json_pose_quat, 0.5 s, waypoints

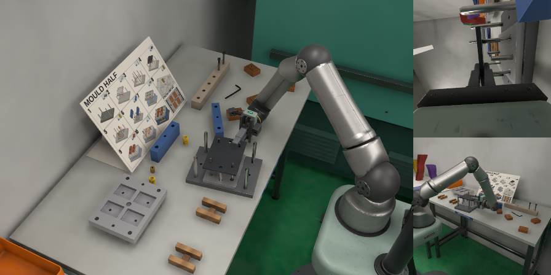R 486 -57 952, 6 100 -1, -1 -1 -100, 8. Base. Camera 146 870 1991, 30 -63 -72, -90 -43 0
{"arm": {"position": [0.486, -0.057, 0.952], "rotation": [0.703, -0.711, 0.023, -0.017], "gripper": 0.008}, "base": [0.000, 0.000, 0.000]}

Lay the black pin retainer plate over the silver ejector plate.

{"arm": {"position": [0.485, -0.057, 0.941], "rotation": [0.712, -0.702, 0.021, -0.018], "gripper": 0.000}}
